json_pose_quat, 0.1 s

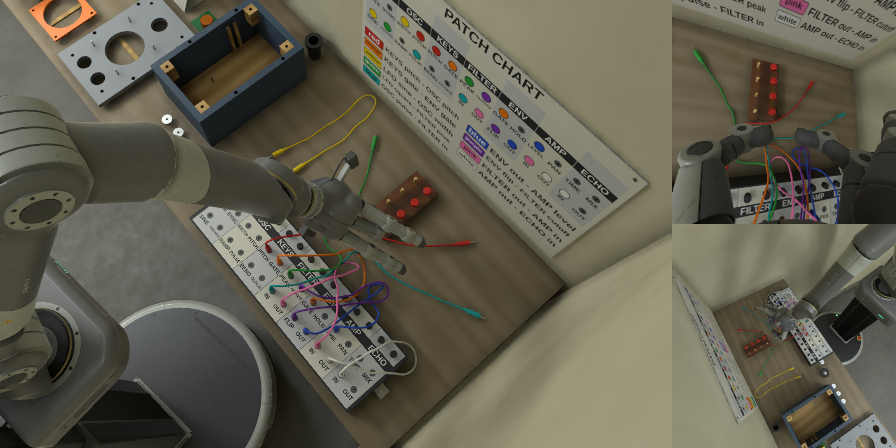R 611 -220 162, 49 -34 -80, -14 -94 31, 25, tips 0 -25 158, 30 124 157, 0 23 160, -30 124 157. Base. Camera 311 -425 1184, 23 22 -95, 66 -75 -2
{"arm": {"position": [0.611, -0.220, 0.162], "rotation": [0.173, 0.948, -0.028, 0.265], "gripper": 0.025, "thumb": [0.000, -0.025, 0.158], "index": [0.030, 0.124, 0.157], "middle": [0.000, 0.023, 0.160], "ring": [-0.030, 0.124, 0.157]}, "base": [0.000, 0.000, 0.000]}

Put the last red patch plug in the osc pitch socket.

{"arm": {"position": [0.625, -0.241, 0.144], "rotation": [0.157, 0.954, 0.097, 0.236], "gripper": 0.024, "ring": [-0.030, 0.124, 0.158]}}
